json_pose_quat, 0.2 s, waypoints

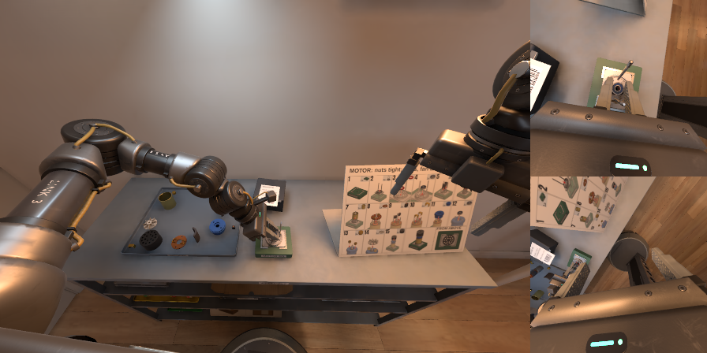R 359 -267 340, 0 0 -100, -63 -77 0, 110. L 430 11 73, 5 -60 -80, -100 -9 0, 20. Base. Camera 133 9 588, 73 8 -67, 11 -99 0
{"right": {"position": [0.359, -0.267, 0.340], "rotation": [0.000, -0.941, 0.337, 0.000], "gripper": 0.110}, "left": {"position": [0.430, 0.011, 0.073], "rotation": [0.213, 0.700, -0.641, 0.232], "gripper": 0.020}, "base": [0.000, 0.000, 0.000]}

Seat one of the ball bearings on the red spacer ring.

{"left": {"position": [0.431, 0.011, 0.070], "gripper": 0.000}}
